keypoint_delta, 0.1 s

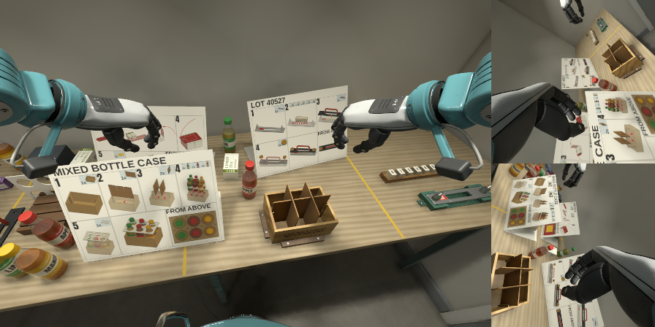R 216 280 307, 16 94 30, -79 -6 61, 14, tips 15 32 125, 24 61 125, 7 61 126. L -214 279 308, -16 94 30, -80 6 -60, 14, tips 15 -32 124, 24 -61 125, 7 -61 125. Base. Head 0 48. Camera 648, 0 74 67, 100 0 0

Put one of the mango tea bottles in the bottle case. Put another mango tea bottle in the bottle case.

R500500499503500498496499503t500500500i500500500m500500500 L500500499496500498503499503t500500500i500500500m500500500 B489534489 E500500
